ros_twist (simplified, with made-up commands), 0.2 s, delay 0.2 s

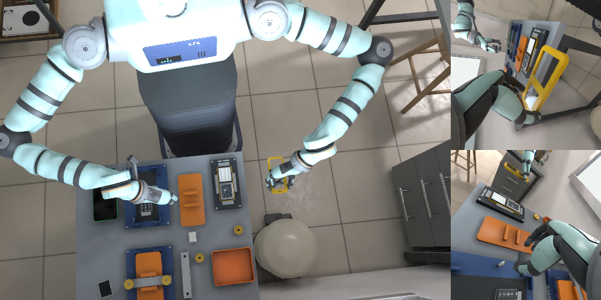R 441 -126 83, -8 3 -100, 51 86 -2, 7, tips 15 25 91, 15 52 92, 5 36 62. L 473 215 74, 49 -4 -87, 7 100 0, 28, tips 12 -12 104, 12 -67 105, 5 -38 52. Camera 621 18 1179, -25 5 -97, 18 98 0

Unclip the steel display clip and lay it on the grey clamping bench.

right_twist: {linear: {x: -0.014, y: 0.196, z: 0.006}, angular: {x: -0.08, y: -0.06, z: -0.94}}
right_gripper: {position: 0.003}
right_thumb: {thumb_x: 0.001, thumb_y: 0.026, thumb_z: 0.001}
right_index: {index_x: 0.000, index_y: 0.000, index_z: 0.000}
right_middle: {middle_x: 0.000, middle_y: 0.000, middle_z: 0.000}
left_twist: {linear: {x: 0.000, y: 0.000, z: 0.000}, angular: {x: 0.00, y: 0.00, z: 0.00}}
left_gripper: {position: 0.014}
left_thumb: {thumb_x: 0.009, thumb_y: 0.000, thumb_z: 0.000}
left_index: {index_x: 0.002, index_y: -0.004, index_z: 0.005}
left_middle: {middle_x: 0.000, middle_y: 0.000, middle_z: 0.000}
